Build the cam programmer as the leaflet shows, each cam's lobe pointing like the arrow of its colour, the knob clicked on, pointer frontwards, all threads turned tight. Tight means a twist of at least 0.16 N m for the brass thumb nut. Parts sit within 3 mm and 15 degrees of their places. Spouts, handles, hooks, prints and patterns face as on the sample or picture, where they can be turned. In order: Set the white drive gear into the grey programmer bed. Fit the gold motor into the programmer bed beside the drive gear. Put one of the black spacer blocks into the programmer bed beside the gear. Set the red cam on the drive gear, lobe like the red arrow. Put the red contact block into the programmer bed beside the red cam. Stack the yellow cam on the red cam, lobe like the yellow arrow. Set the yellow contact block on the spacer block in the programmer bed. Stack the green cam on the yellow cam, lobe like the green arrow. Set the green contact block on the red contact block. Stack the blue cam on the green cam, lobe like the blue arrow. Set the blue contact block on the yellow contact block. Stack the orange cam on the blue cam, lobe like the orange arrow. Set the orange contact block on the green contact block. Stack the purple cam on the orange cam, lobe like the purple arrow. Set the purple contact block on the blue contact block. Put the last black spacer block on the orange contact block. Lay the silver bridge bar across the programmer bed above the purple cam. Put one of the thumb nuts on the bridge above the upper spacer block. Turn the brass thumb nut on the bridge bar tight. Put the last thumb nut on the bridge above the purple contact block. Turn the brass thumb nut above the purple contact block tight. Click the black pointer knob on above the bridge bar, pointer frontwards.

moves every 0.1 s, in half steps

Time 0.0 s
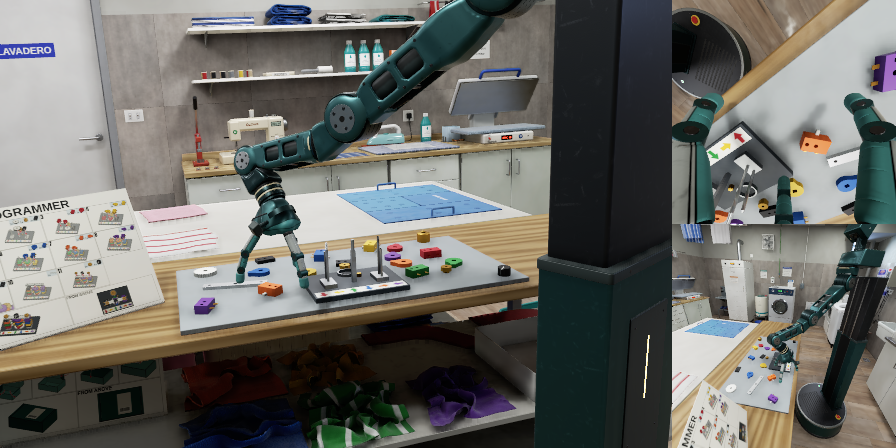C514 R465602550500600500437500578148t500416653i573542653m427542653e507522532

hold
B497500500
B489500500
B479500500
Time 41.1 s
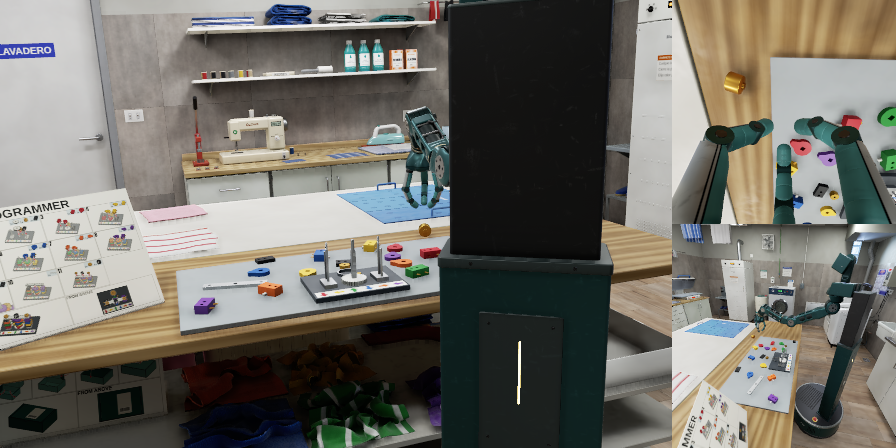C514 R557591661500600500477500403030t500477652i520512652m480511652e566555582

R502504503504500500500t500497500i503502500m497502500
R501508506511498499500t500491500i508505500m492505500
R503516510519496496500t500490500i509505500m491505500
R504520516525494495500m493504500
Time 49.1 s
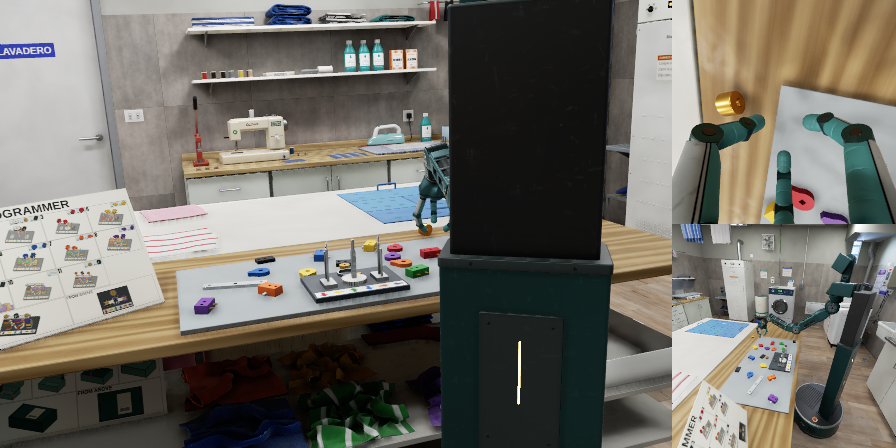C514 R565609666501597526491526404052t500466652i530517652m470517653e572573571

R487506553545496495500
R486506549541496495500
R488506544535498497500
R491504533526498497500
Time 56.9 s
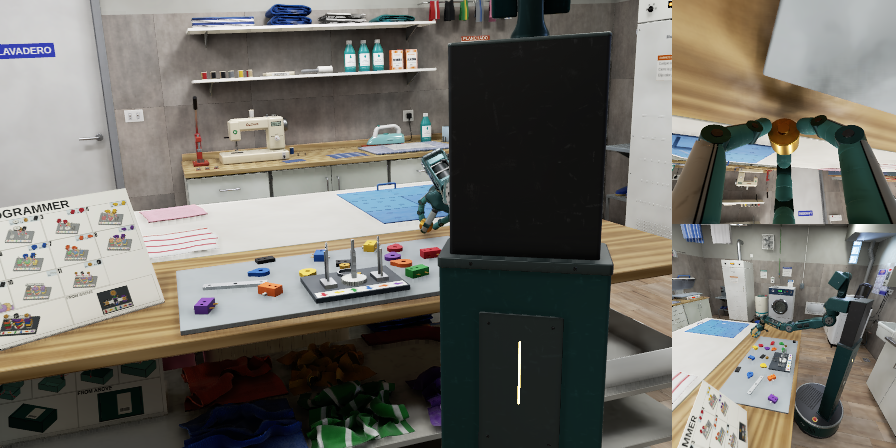C514 R563613684469581550405475481033t500474652i522513651m480511650e572572587

R502488476491490484500i478484487m519489490
R502490471486486478500i477483486m519488490
R503492469484484475500t500521490i477483486m520488489
R503494469483482473500i476482486m520488489
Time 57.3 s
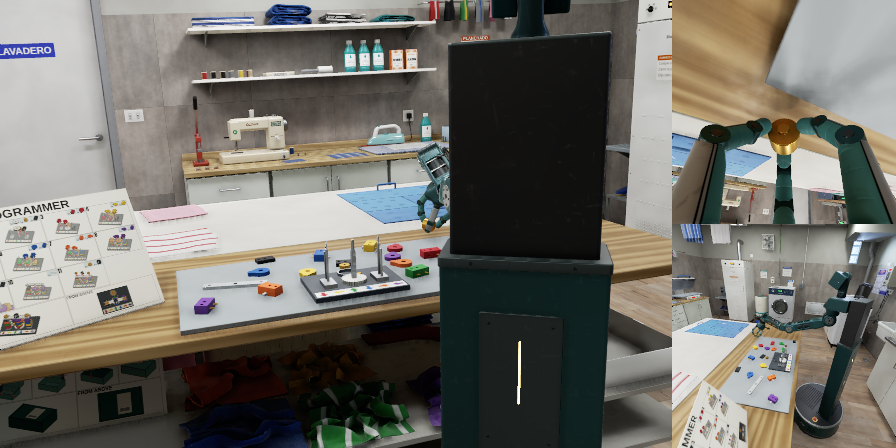C514 R564612678477589540404487474033t500474651i522513651m480511650e570572586

R503494469484482472500i476482485m520488489
R503496469484482472500i477482486
R501498469483482473500i477482486
R502496471483482473500i477482486
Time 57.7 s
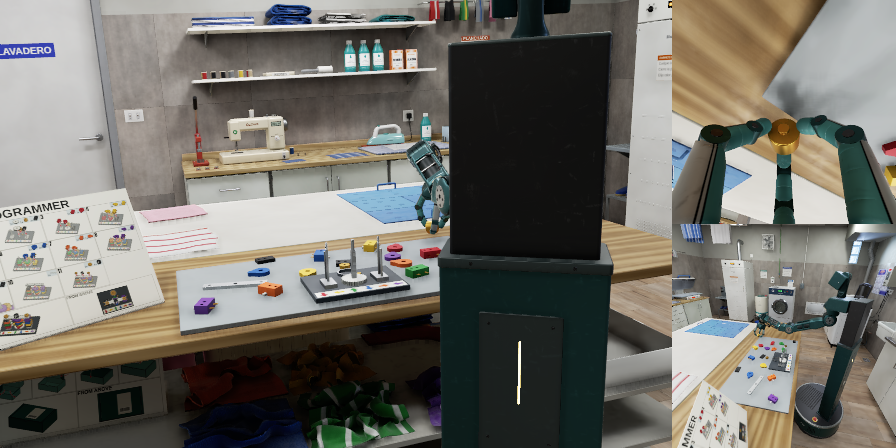C514 R565611671492596526408503461033t500474651i522513651m480511650e566572586

R502498471483482473500i477482486m520488490
R499500470482482471500i477482486m519488490
R500500472482482471500i477481486m519488490
R500498472484482472500i477481486m519488490
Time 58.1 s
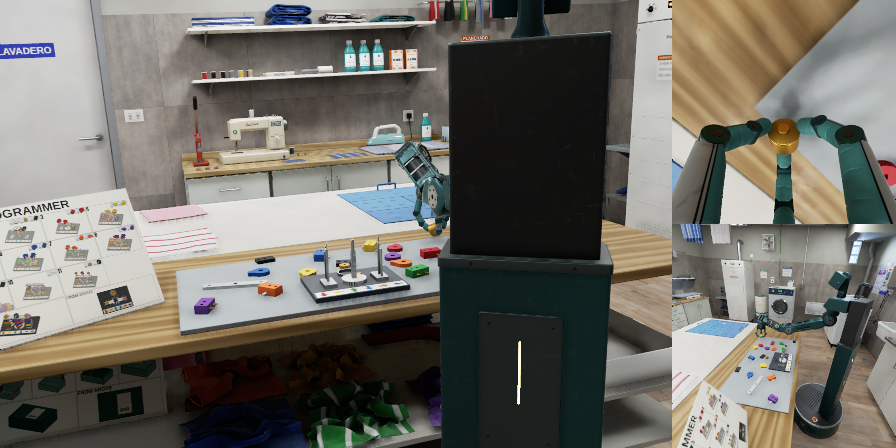C514 R566611664511599512417516447033t500474651i522513651m480512651e561572585

R500500472484482472500i477481486m519488490
R500502472483482473500i478481486m519488490
R500502472483482473500i478481486m519488490
R500502472483482473500i478481486m519488491
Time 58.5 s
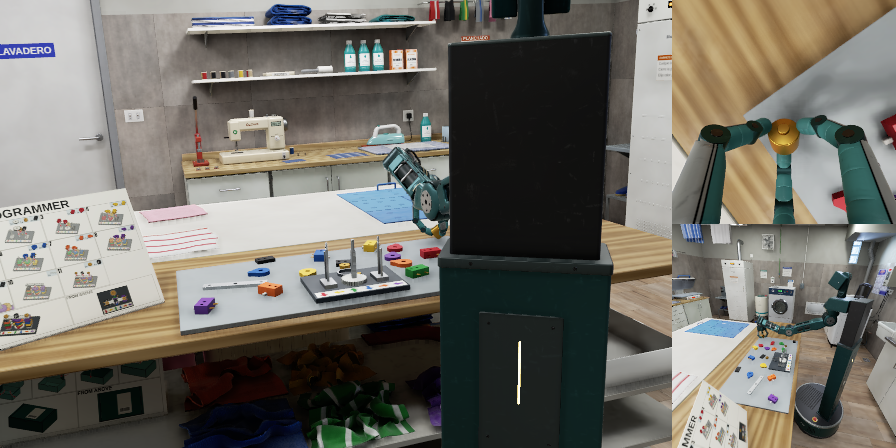C514 R567611658530595503429525434033t500474651i522513651m480512651e557575582

R500502472483482473500i478481486m518488491
R499502473483482473500i478481486m518488491
R501504477485484474500i478481486m518488490
R501504481489488481500i478481486m518488491
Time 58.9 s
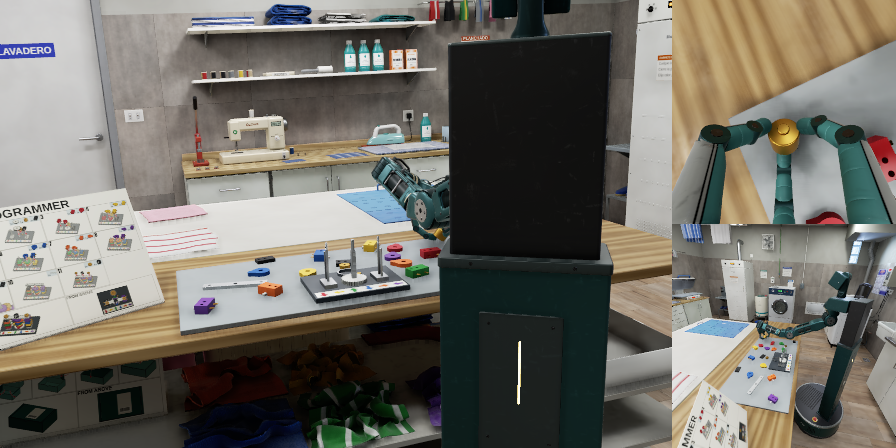C514 R568611652549587497445529422033t500474651i522513651m480512651e553579579

R501504486492492486500i478481486m518488491
R500502491495494491500i478481486m518488491
R501502493494496494500t501521490i479481486m517488491
Rt501521490i479481486m517489491
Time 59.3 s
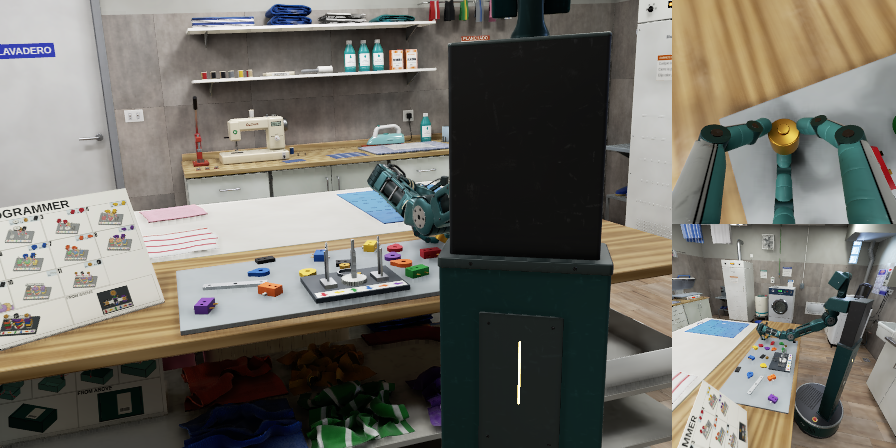C514 R568612649556583495451529418033t500475651i522513651m480512651e552581577

R499500498499498498500t501521490i479481486m517489491
Ri479481486m517489491
Ri479481486m517489491
Ri479481486m517489491
Rt501521489i479481486m517489491
Ri479480486m517489491
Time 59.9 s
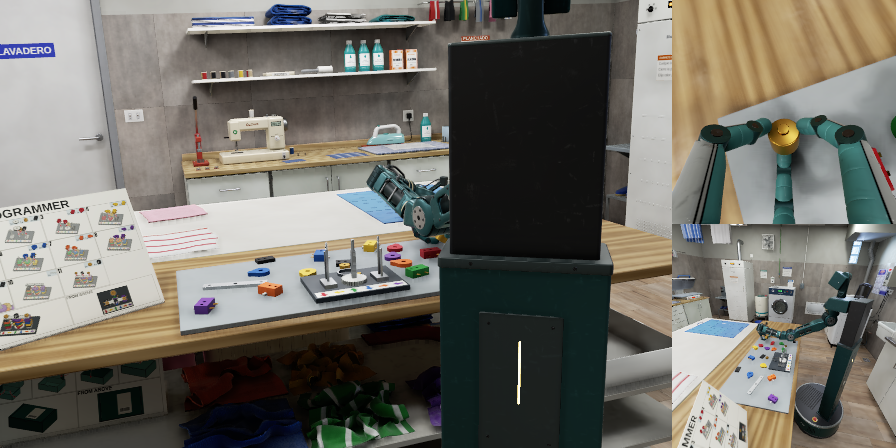C514 R568612649557582496452529417033t500475651i522513651m480512651e552581577

R502500499t501522489i479480486m517489491
R502502499t501522489i478480485m517488491
R500504500t501523489i477479485m518488491
R500504500t501517492i481486490m514491493
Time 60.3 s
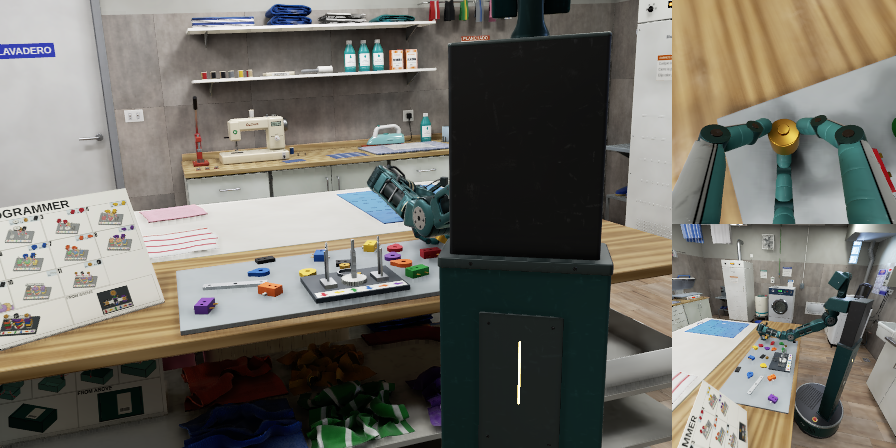C514 R568613649557582495452529417033t500475651i522513651m480512651e552582577

R500500500501500502500t500506498i494494497m505497498
R500498500502502508500t500499500i501500500m499500500
R500498500502504515500t500499500
R501498497503506521500
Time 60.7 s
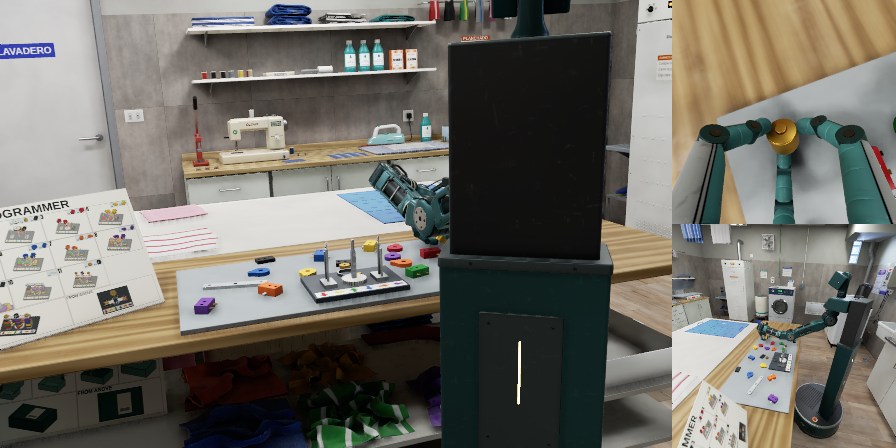C514 R568613649552585496449527418036t500473651i523513651m478513651e553582577

R499500498504506528500
R500502500505508534500t500498500i503501500m498501500
R502500499505510538500t500492500i506504500m492505500
R501500497505510538500t500491501i506504501m491505501
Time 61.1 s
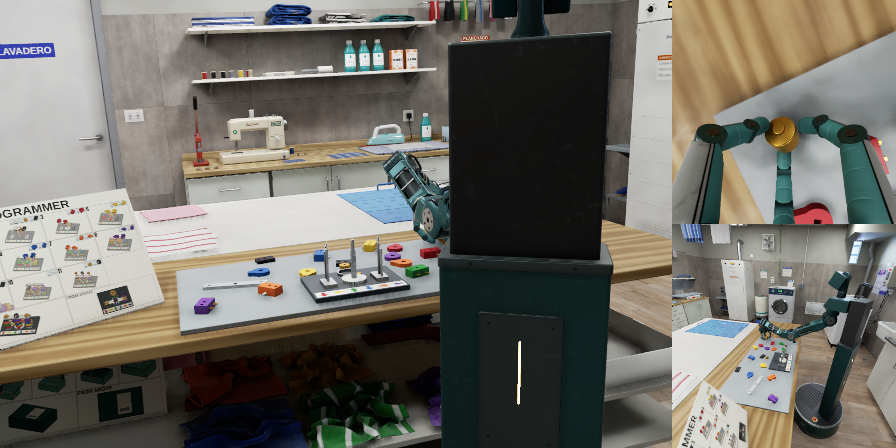C514 R567613649529596497439516422042t500470652i525514651m476514651e559584578

R501500497507508537500i505503501m494504501
R500500500505508534500t500498501
R502500499503506526500t500501500
R500498500504504519500
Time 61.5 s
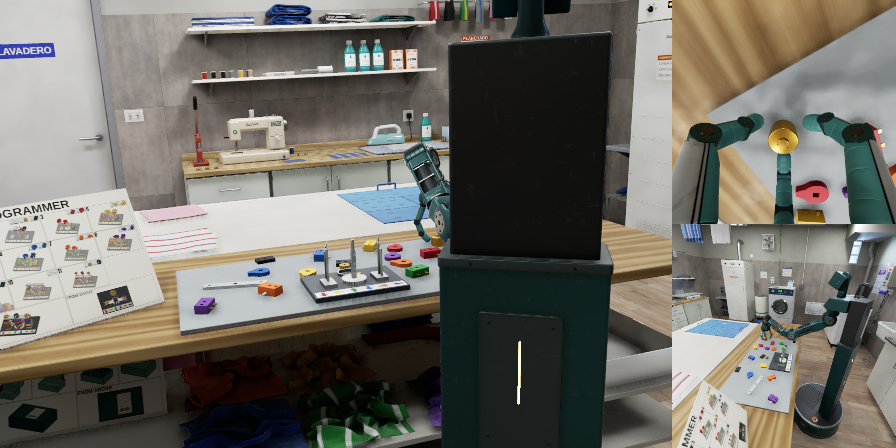C514 R567613649505600499432503427054t500464653i530517652m470517652e565586578

R500500500501502511500
hold
hold
R497500502t500502500i498499500m502499500
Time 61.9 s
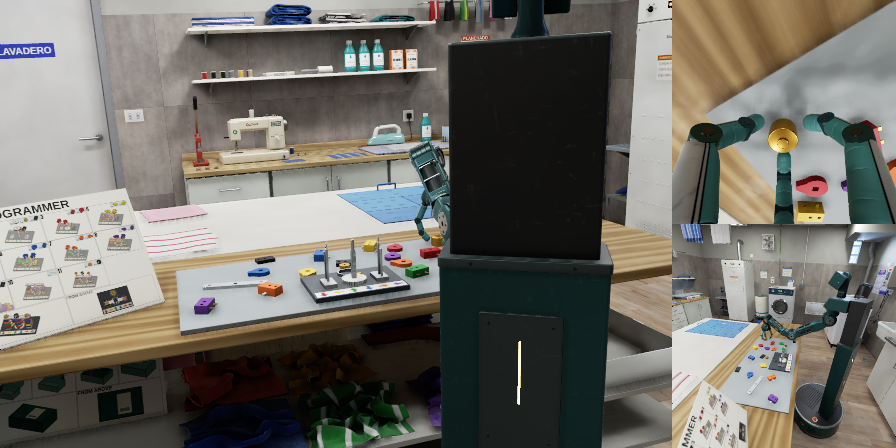C514 R566613649500600500432500427053t500465652i530517652m470517652e567586578

R492502502t500508500i494496500m507496500
R494504501t500512500i491495500m510494500
Rt500504499i495497499m505497498
Rt500514495i482490493m518489492
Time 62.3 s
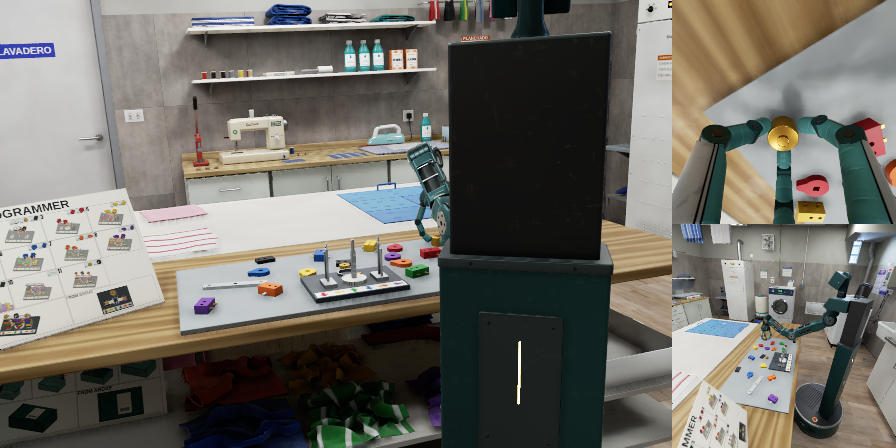C514 R565614649500600500431500427036t500474652i523513652m477513652e566586578

R500500500t500499500i498499500m500500501
Rt500506498i493496497m508496497
Rt500518492i479488488m522487488
Rt500522490i475486485m526485484
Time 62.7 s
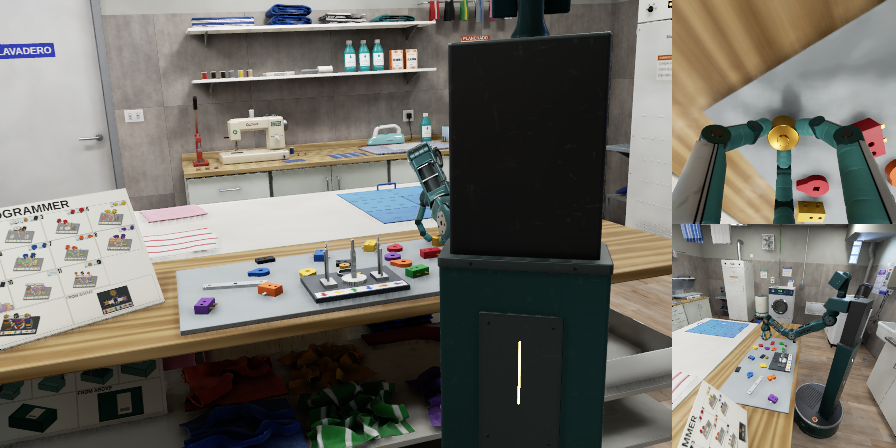C514 R565614649500600500432500427031t500475651i520512651m479512651e566586578

Rt500519491i477487487m524486486
R500498500i478487488
R500492500t500518492i479488488m523487487
R500482500t500517492m522487487
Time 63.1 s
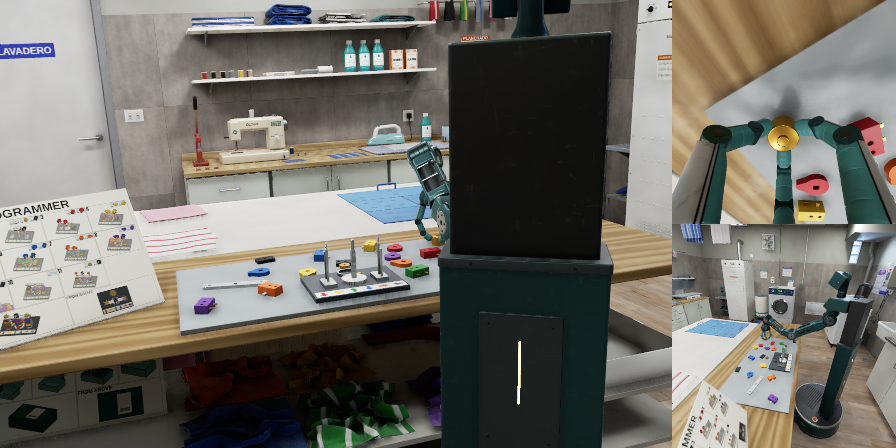C514 R565613649500600500432500427030t500476651i520511651m479512651e566586579

R500470500
R500464500i480488489
R500468500t500520491i477487486m525485485
R500474500t500522489i474485484m528484482
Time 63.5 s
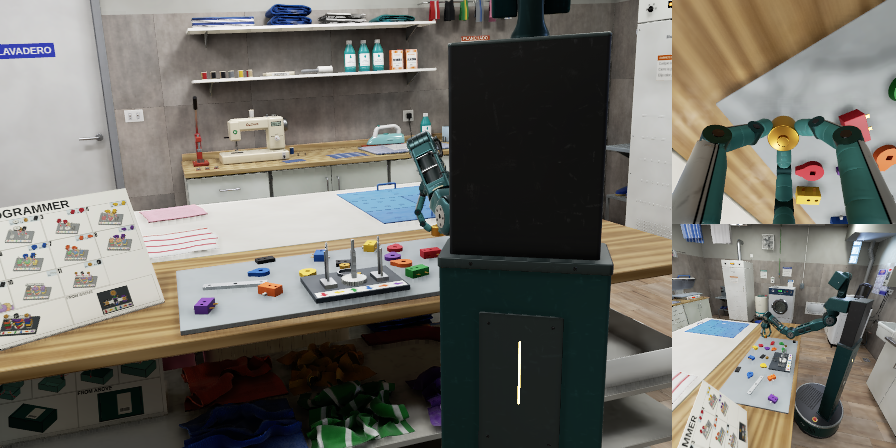C514 R565606649500600500432500427030t500476651i520511651m480512651e565583581

Rt500525487i471483481m531482479
R500496500t500524487m530482479
hold
Rt500524488i472484482m530482480
Ri471484481m530482479
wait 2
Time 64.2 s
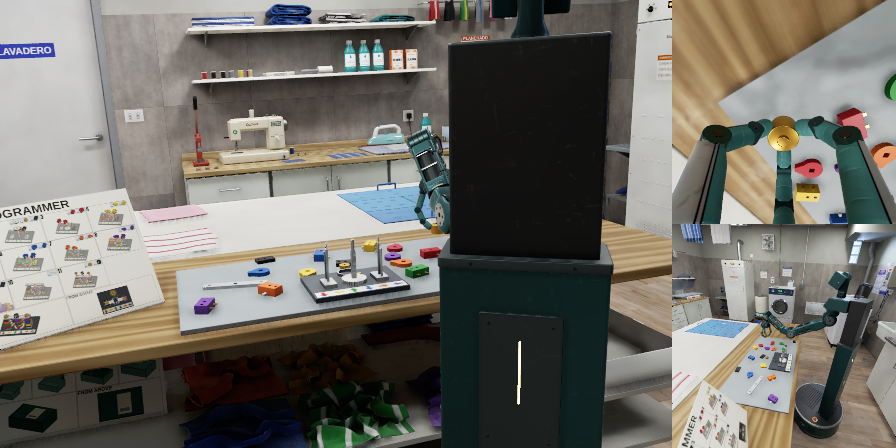C514 R565605649500600500432500427030t500476651i520511650m480512651e565582581

R500500500e500494496
Re501490493
Re501490493
Re501490493
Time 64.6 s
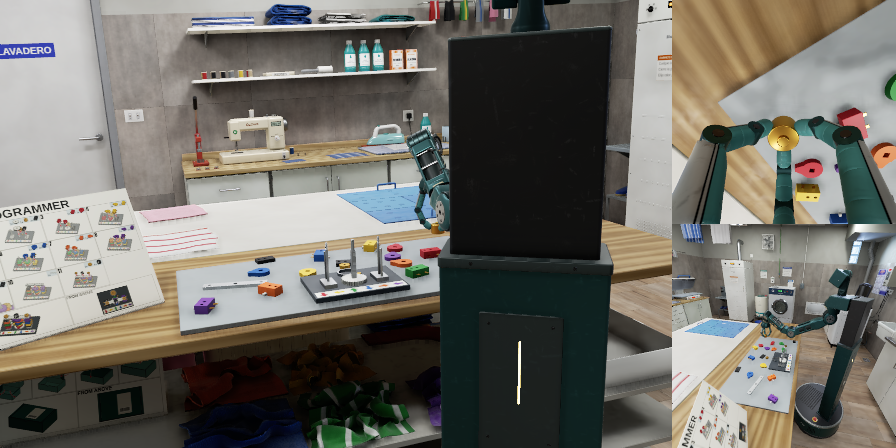C514 R565605649500600500432500427030t500476651i520511650m480512651e565580580

Re502486492
Re501482490
R502502499e503480489
Re502480487
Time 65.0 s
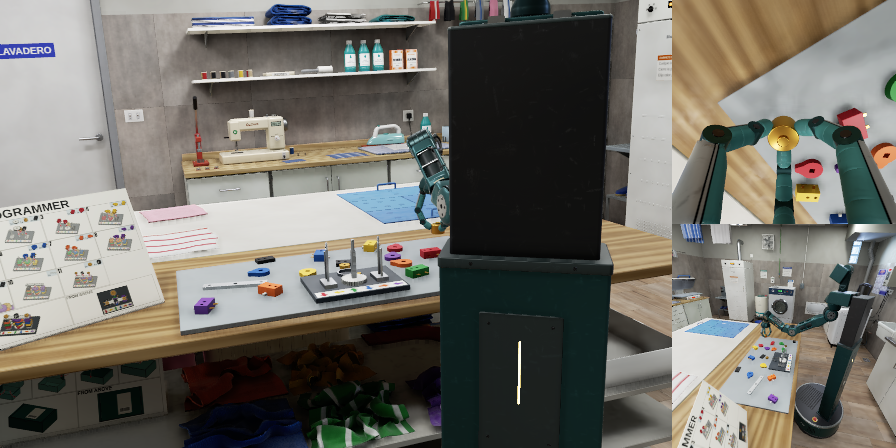C514 R565605649500600500432500427030t500476651i520511650m480512651e566576578

R500500500e501478490
Re501478490
Re501476490
Re501474490
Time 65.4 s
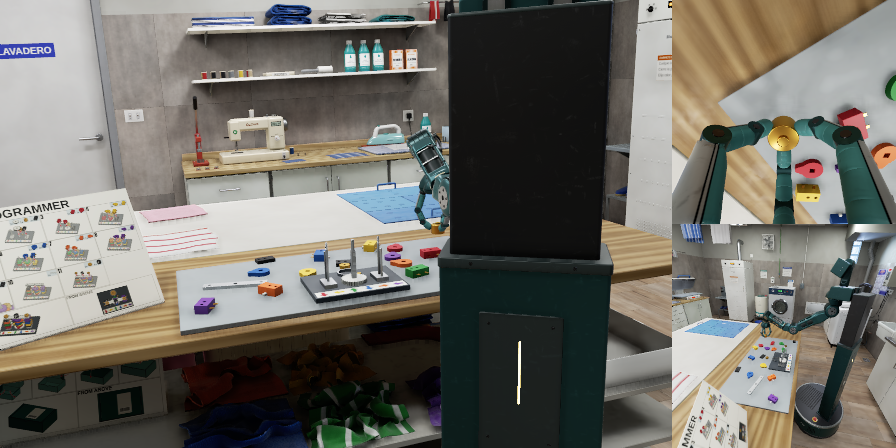C514 R565605649500600500431500427030t500476651i520511650m480512651e566571576

Re501474490
Re501474490
Re501472490
Re502470492
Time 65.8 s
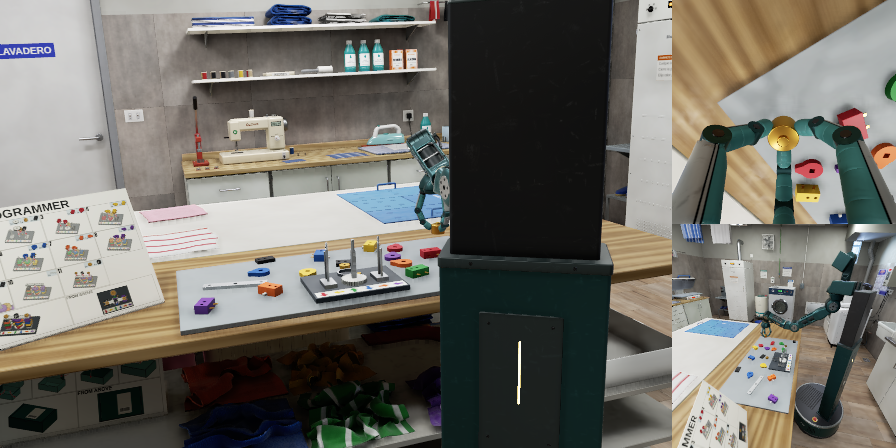C514 R565605649500600500432500427030t500476651i519511650m480512651e567565574

Re501468493
R500498500e501468493
Re501468493
Re502468495
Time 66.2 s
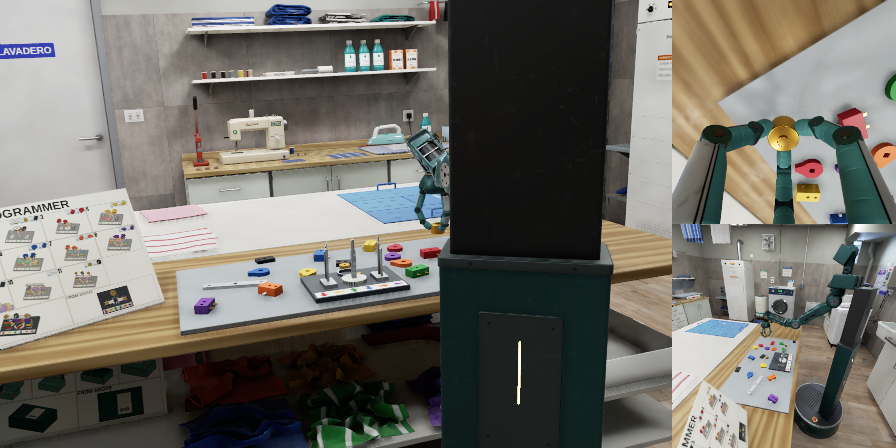C514 R565605649500600500432500427030t500476651i519511650m480512651e567558572

Re500470496
Re501476497
Re501484497
R500496500e499488498
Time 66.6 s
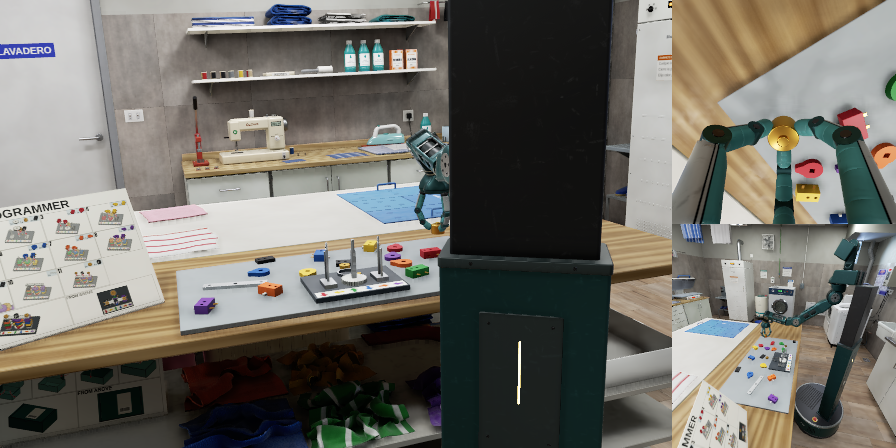C514 R565605649500600500431500427030t500477651i520511650m480512651e567552572

Re500490500
hold
hold
hold
R489494488500496500500
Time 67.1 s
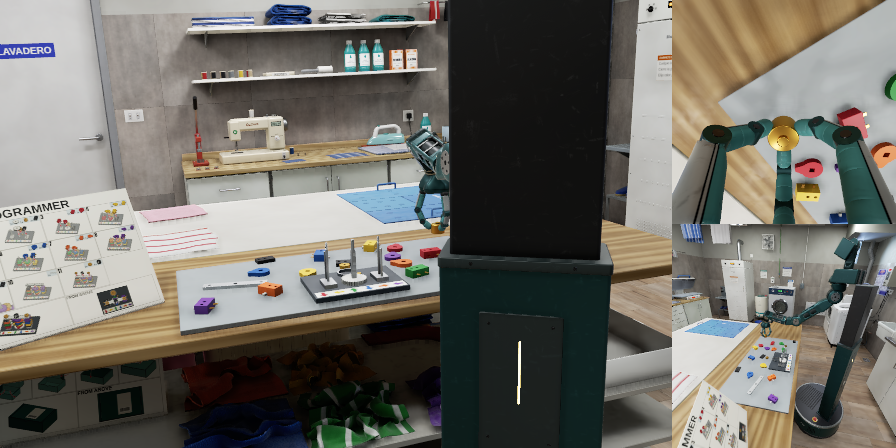C514 R565605649500600500431500427030t500477651i520511650m480512651e567551572

R476490474500488500500
R458484455500480500500
R442476441500474500500i471485482m531482479
R431472431500470500500
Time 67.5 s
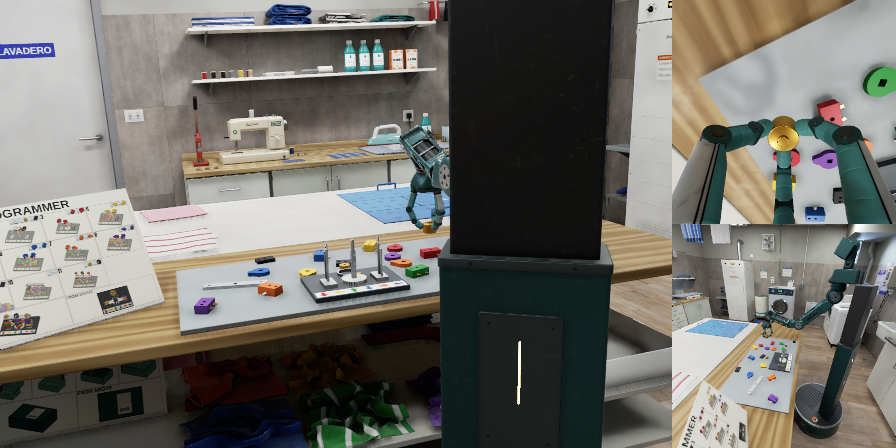C514 R557602640500600500442500418030t500477651i520511651m480512651e565558564

R426472425500466500500
R424472421499464498500
R424472421499462498500
R422472422498460501500
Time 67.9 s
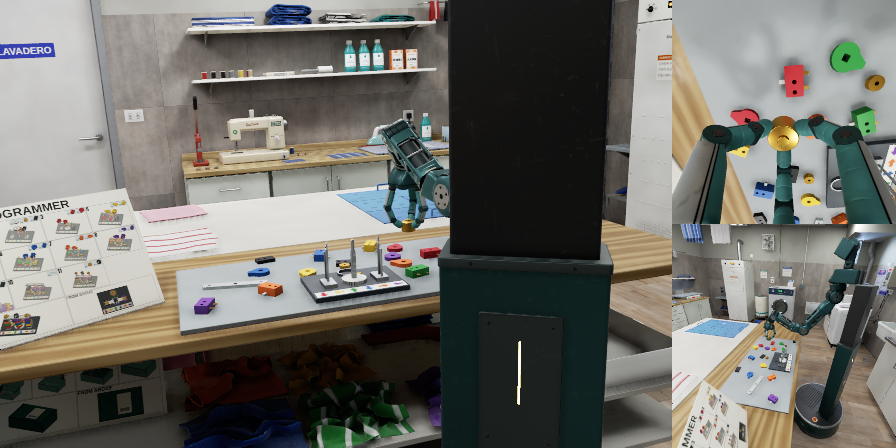C514 R540596623501600501466501406030t500477651i520511651m480512651e560566552

R422470422498460501500
R425470423498458501500
R424472421498458501500
R422472422498458501500
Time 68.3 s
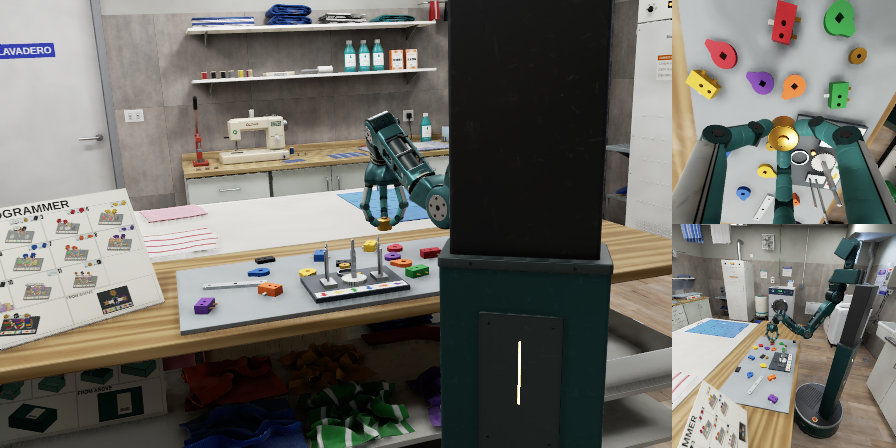C514 R523589606500600501497501400030t500477651i520511651m480512651e555569543

R423472424497456499500i471485482m530482479
R426476425497458499500i471485482m530482479
R431486431500460500500i471485482m530482479
R446506445498468501500i471485482m530482479
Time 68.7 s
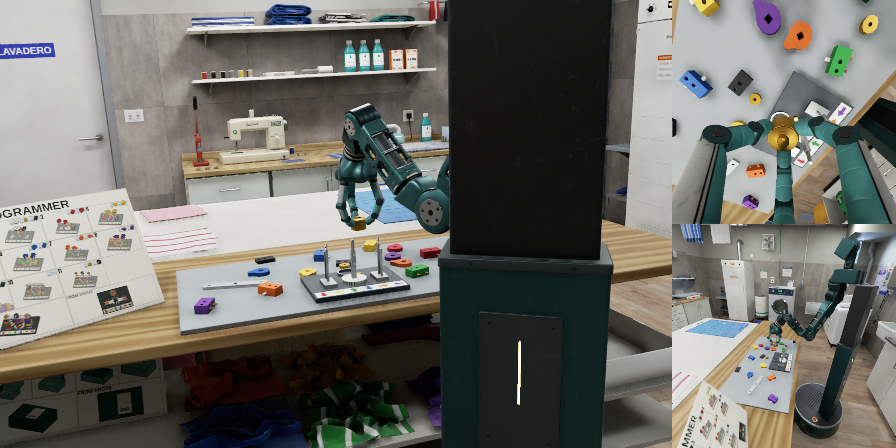C514 R507585589501600501529501404030t500477651i520511651m480512651e549569537

R463526463498478501500i471485482m530482479
R483550482i471485482m531482479
R495566496i471485482
R500560500i471485482
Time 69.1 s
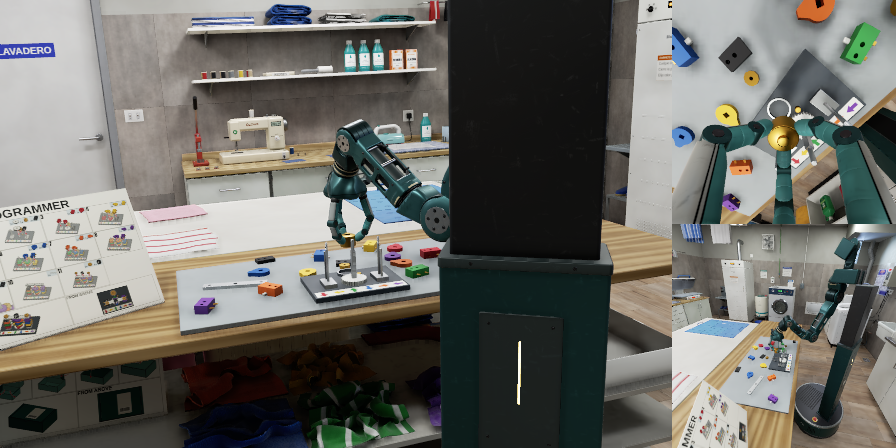C514 R502595584501600500539500408030t500477651i520511651m480512651e552572532

R500546500i471485482
R500530500i471485482
R500520500i471485482
R501512502i471485482
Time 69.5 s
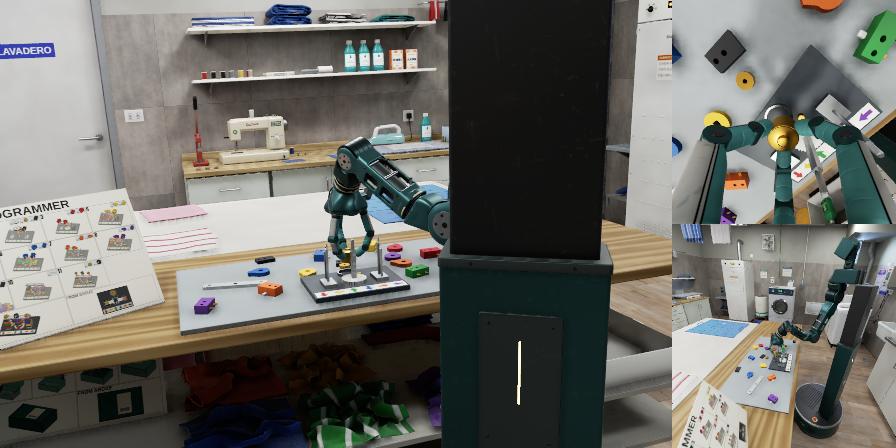C514 R502603584501600500538500408030t500477651i520511651m480512651e554574530

R503508501i471485482
Ri471485482
Ri471485482
Ri471485482
Ri471485482
R498500501i471485482
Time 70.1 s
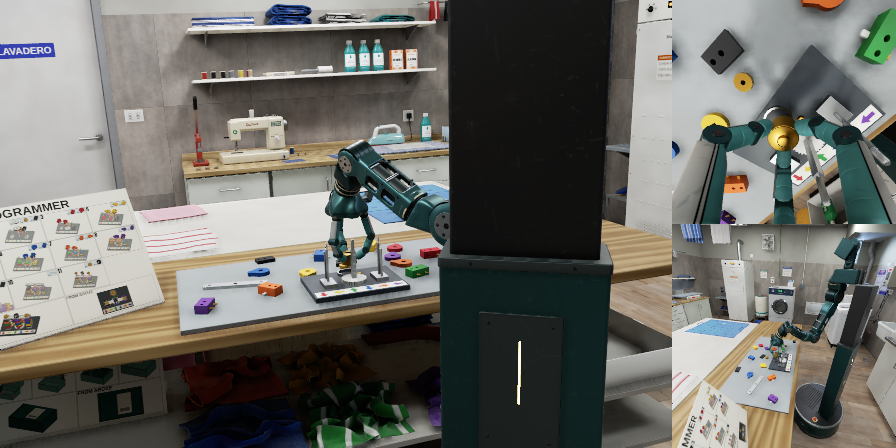C514 R502604584501600500538500408030t500477651i520511651m480512651e555574530

R495500503498500501500i471485482
R492502507497500502500i471485482
R495506507497500502500i471485482
R497510504497500502500i471485482
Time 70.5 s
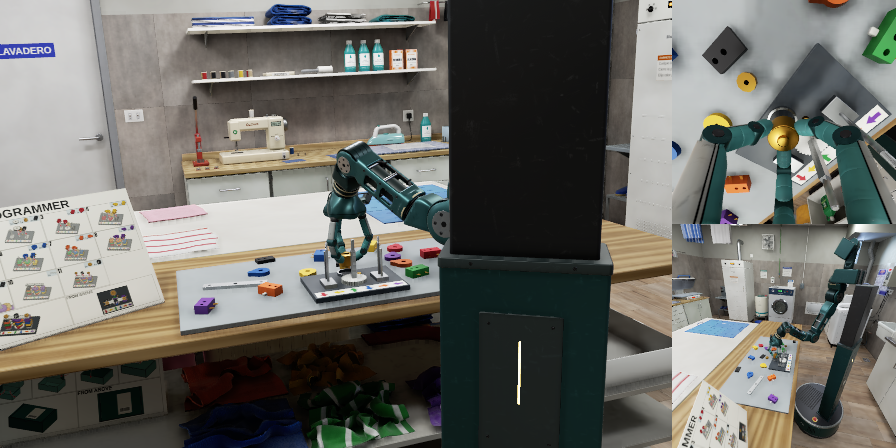C514 R501605585499600498538498408030t500477651i520511651m480512651e554573531

R498512501i471486482
R500514500i471486482
R500514500i471486482m531482478
R500514500i471486482
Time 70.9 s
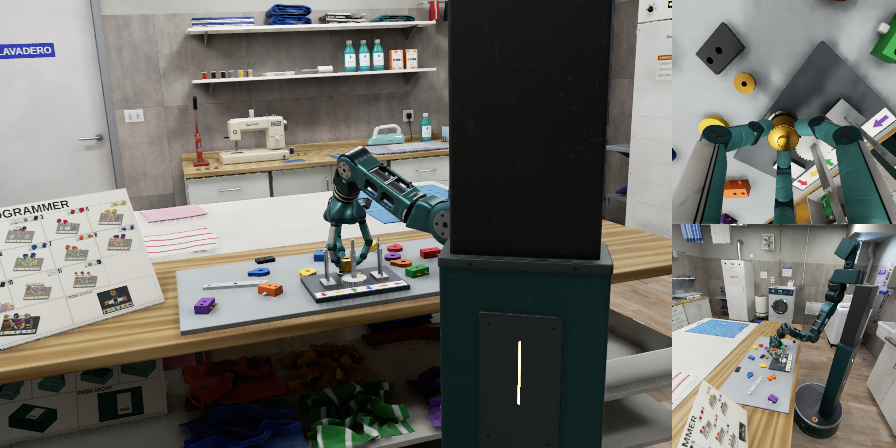C514 R500608586499600497538498408030t500477651i520511651m480512651e555574531

R500514500i471486482
R500514500i471486482
Ri471485482
Ri471485482
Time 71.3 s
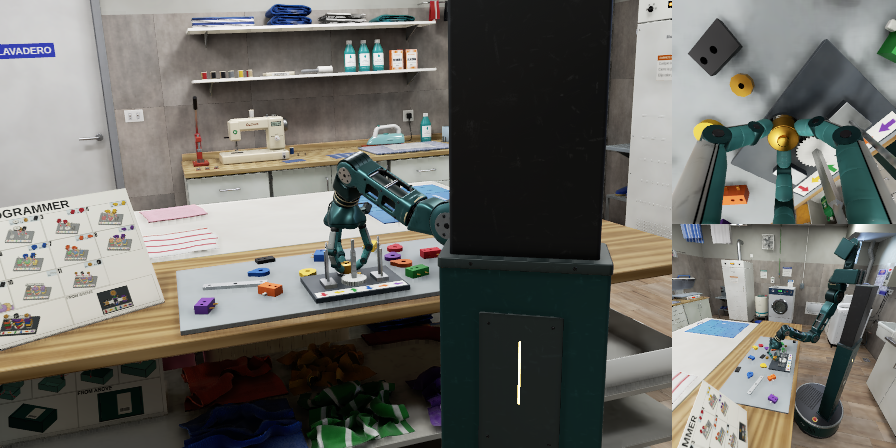C514 R500610586499600497538498408030t500477651i520511651m480512651e555574530

Ri471485482
Ri471486482
R500500500t500518492i477489488m524485485
Rt500506498i492496497m509495496
R502502499t500499500i501500500m499500500
R502500499t500499500
R500498500t500499500i501501500m499501500
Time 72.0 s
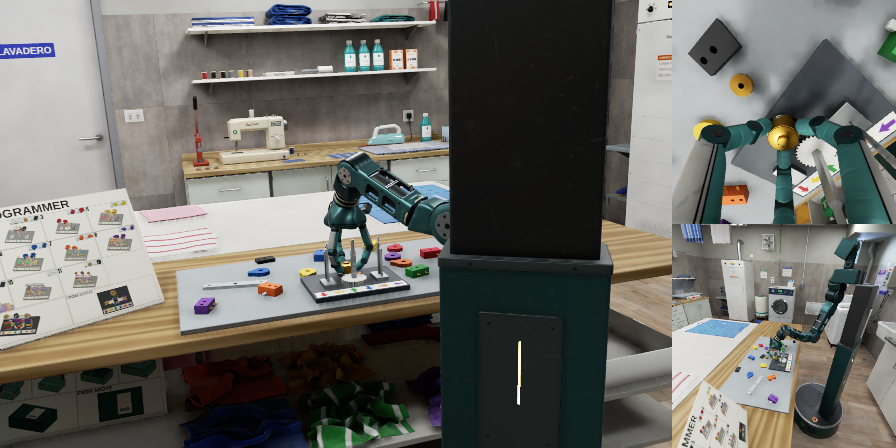C514 R500611585499600497538498408034t500474652i521512651m478513652e556574530

R500492500t500498500i501501500m499501500
R500482500t500497500i502501500m498501500
R500468500i502501500
R500452500i503502500m498501500
